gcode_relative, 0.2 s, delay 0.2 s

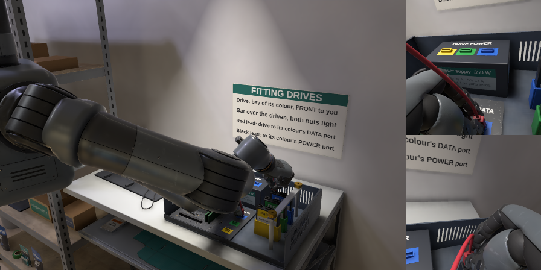R 695 -132 130, 17 34 -92, 95 -30 7, 0, tips 16 44 121, 25 59 126, 6 45 121, -14 43 56. L 607 -69 36, 36 -26 -89, -59 -81 0, 0, tips 17 -41 123, 24 -57 126, 6 -42 119, -14 -43 56. Base. Camera 9 -790 636, 51 79 -34, 83 -55 -3

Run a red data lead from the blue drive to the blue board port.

T1 G91 G1 X-0.1 Y-0.1 Z-0.4 A0.0 B0.0 C0.0 S0.1
T2 G91 G1 X-0.5 Y0.4 Z0.1 A-0.4 B0.1 C0.3 S0.1
T2 M100 (thumb) -0.6 0.3 1.4
